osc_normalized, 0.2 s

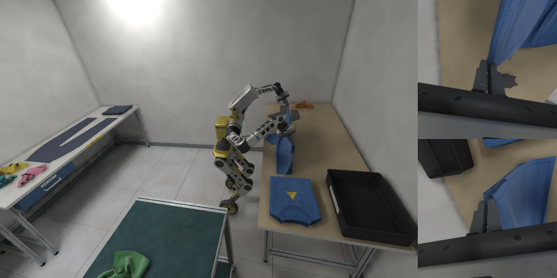R 491 -320 1100, 51 0 -86, -86 1 -51, 4. L 497 308 1101, 51 0 -86, -86 0 -51, 4. Base. Camera 316 -1528 1913, -28 80 -54, 96 25 -13

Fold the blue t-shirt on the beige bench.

[0.123, -0.003, -0.127, -0.012, 0.063, -0.001, 0.95, 0.125, -0.002, -0.126, -0.001, 0.063, -0.002, 0.90, 0.000, 0.000, 0.000]
